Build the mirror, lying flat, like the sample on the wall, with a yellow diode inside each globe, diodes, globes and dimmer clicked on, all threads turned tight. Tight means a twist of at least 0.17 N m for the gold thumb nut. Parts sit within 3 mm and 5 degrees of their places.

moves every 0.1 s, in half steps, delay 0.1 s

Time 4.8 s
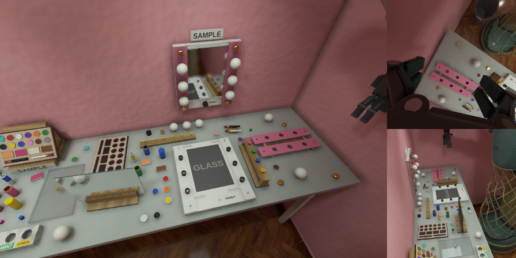C546 R658606372499600500411499454112e561479359

hold
Re512486497
Re526466491
R499498498e538454486
Re541452485
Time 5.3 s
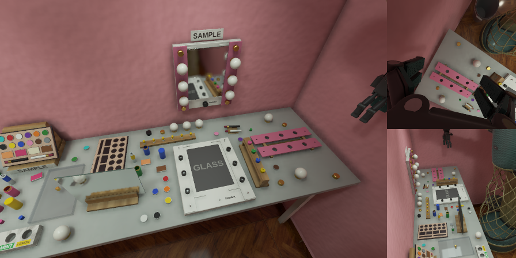C546 R658606372499600500412499453112e564476358

Re541454485
Re543456484
Re545458482
R484498496500498500460e523464479
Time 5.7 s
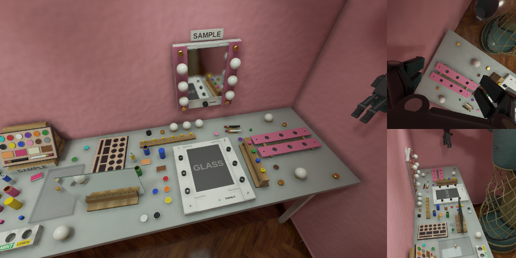C546 R658606372500600500412499453112e573466354

R458494489500494500460e485472475
R425488485500490500460e450474468
R404484481500488500460e431474459
R395484479500486500475e421474453
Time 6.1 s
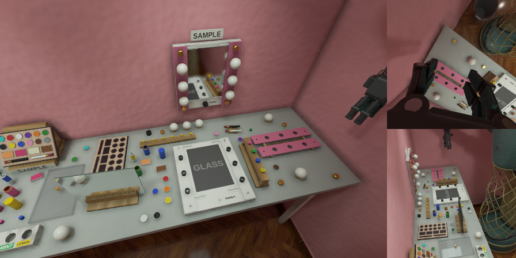C546 R647605370499600500414499449065e571459349

R396486477500486500500e420476449
R399486478500486500500e423476444
R397488478500484500500e438468438
R395486479501484502500e443468435
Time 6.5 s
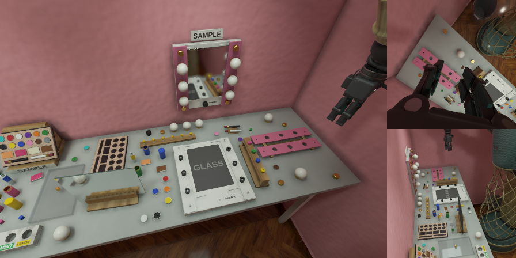C546 R625602365500600500420500440046e554454338

R395484479499486502500e434478433
R397486478498486501500e433482431
R397488478500486500500e466464430
R397486480501486502500e506444432
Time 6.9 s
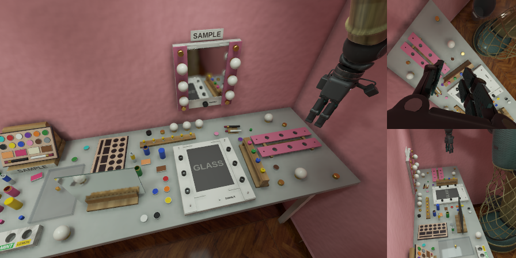C546 R602599360501600500427501431046e539448323

R397484478499486502500e519442435
R397484480499484502500e509454435
R395486481501484502500e509460442
R393488480501486502500e517462448
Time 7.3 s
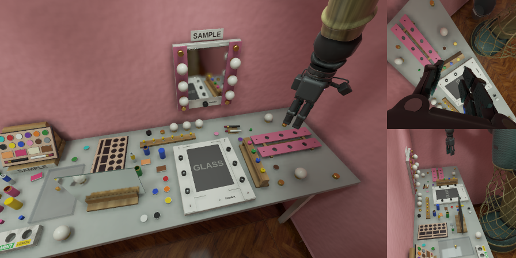C546 R580596356501600500436500423046e539438308

R395486479501486502500e521464455
R397484480499486502500e518470460
R397484480499486502500e515476465
R395486481499486502500e514480469
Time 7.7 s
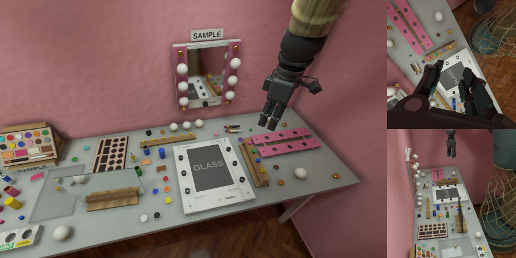C546 R557593351501600500444501417046e540431296

R393486481501486502500e512484476
R406488484501486502500e512486482
R432490487499490502500e513492494
R459494493499494502500e513494501
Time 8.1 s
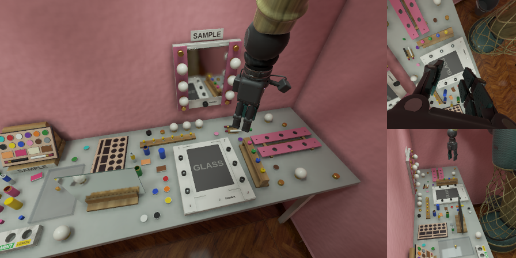C546 R537591347501600501453501412046e540428289

R477496498
R487500497
hold
R498498499
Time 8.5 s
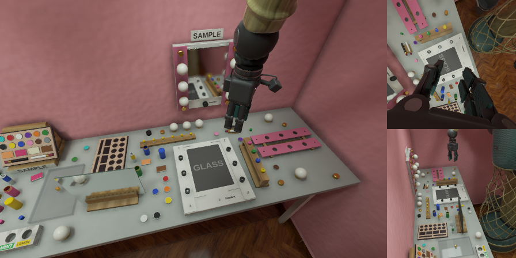C546 R532590347501600500455501411046e541427288

hold
hold
hold
hold
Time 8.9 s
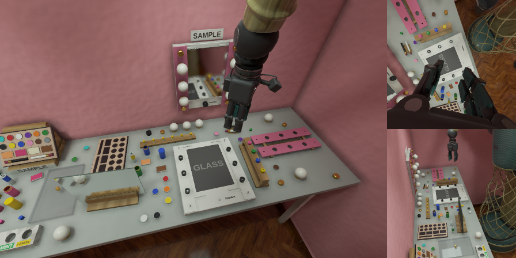C546 R532590347500600500455500411046e541427288

hold
R500500500
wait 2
R498500501500498500500
R492502502501498502500
R481508505503496503500
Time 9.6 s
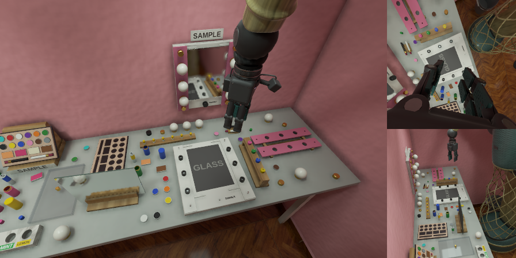C546 R531590347500600500455500410046e541427288

R465512509505492505500
R448518514506488507500
R434522518507484511500e488516526
R422526519509482512500e487520528
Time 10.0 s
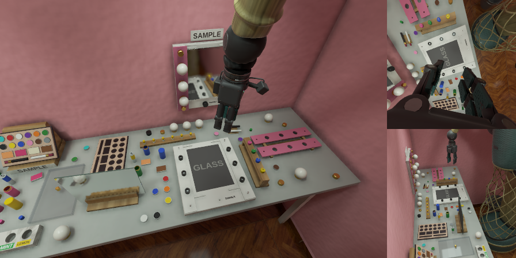C546 R523593349496600504462502408046e540429292

R408528519512480513500e489522534
R395530518514480515500
R382532518517478516500
R373532514517478518500e487536551
